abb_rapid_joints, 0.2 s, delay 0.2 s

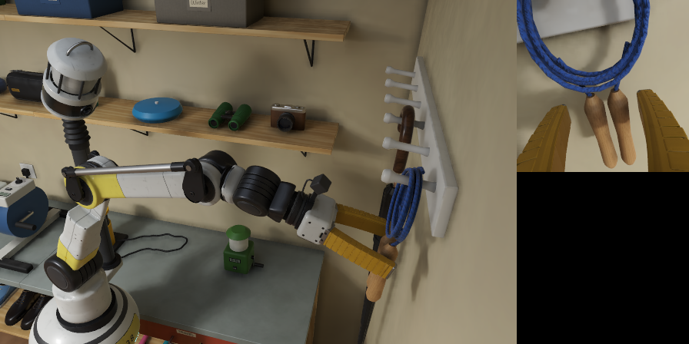R joints 11 27 73 30 21 -32, 869 -110 770, 95 0 -31, 1 -100 0, 86. Torso joints 159. Camera 790 -698 1245, -24 83 -50, 96 28 0
MoveAbsJ [10.7,27.2,73.1,30.5,20.8,-32.4], vmax, fine, tool0;
g_MoveTo 86.4;
Set_torso [158.7];

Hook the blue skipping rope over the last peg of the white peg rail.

MoveAbsJ [10.8,25.6,73.3,31.0,20.8,-32.9], vmax, fine, tool0;
g_MoveTo 89.9;
